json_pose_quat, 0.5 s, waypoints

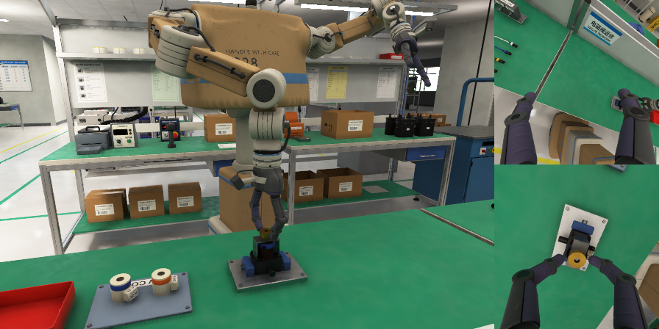R 431 -188 110, 0 0 -100, -100 -5 0, 38, tips 0 -28 146, 0 27 147. L 370 372 455, 60 -21 -77, 16 -91 37, 126, tips 0 75 146, 0 -74 147. Base. Camera 955 -515 419, -85 46 -25, 47 88 0
{"right": {"position": [0.431, -0.188, 0.110], "rotation": [0.001, -0.726, 0.688, 0.001], "gripper": 0.038, "thumb": [0.000, -0.028, 0.146], "index": [0.000, 0.027, 0.147]}, "left": {"position": [0.370, 0.372, 0.455], "rotation": [0.156, 0.931, 0.137, 0.301], "gripper": 0.126, "thumb": [0.000, 0.075, 0.146], "index": [0.000, -0.074, 0.147]}, "base": [0.000, 0.000, 0.000]}

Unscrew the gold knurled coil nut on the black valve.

{"right": {"rotation": [0.000, -0.259, 0.966, 0.000]}, "left": {"position": [0.370, 0.371, 0.455], "rotation": [0.155, 0.931, 0.137, 0.301]}}
